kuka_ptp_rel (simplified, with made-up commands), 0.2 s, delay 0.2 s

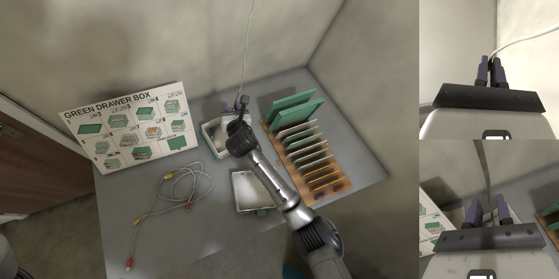R joints 34 8 -55 89 -14 -43 -131, 611 58 216, 87 38 -32, 40 -92 0, 30. L joints 136 8 -72 36 52 -11 -115, 575 70 1179, 64 -39 67, 68 68 -25, 10. Torso joints 576. Base. Head 17 66. Camera 217 17 802, 39 12 -91, 29 -96 0

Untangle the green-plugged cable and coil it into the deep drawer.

R: GRIP(0.0)
L: GRIP(0.0)
